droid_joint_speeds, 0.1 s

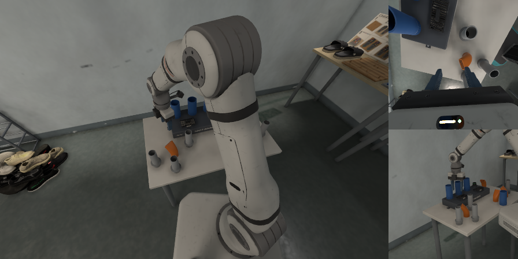R joints -38 26 106 0 48 88, 463 319 196, 0 1 -100, -77 -64 -1, 55. Torso joints 448. Base. Camera -1 155 753, 62 4 -79, 6 -100 0

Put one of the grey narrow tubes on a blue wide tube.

[-0.49, -0.08, 0.38, 0.05, -0.29, -0.89, 0.50, 0.000, 0.000, 0.000, 0.00]
